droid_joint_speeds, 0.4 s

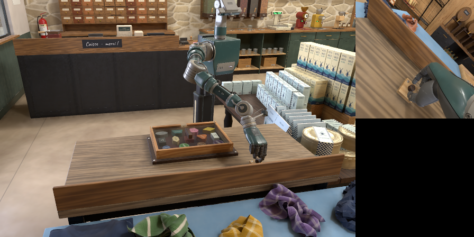R joints 85 35 -110 59 67 -35 48, 750 -250 43, 6 -1 -100, 99 -8 6, 11, tips 15 28 125, 16 66 126, 6 44 75, -10 40 66, -22 39 60. Torso joints 742. Base. Camera 1545 -1050 699, -82 41 -40, 45 89 1

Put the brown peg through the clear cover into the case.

[-0.01, -0.01, -0.01, 0.00, -0.04, 0.00, 0.03, 1.00, 0.000, 0.016, 0.000, 0.000, -0.019, 0.000, 0.000, 0.000, 0.000, 0.000, 0.000, 0.000, 0.000, 0.000, 0.000, 0.000, 0.000, 0.000, 0.000]
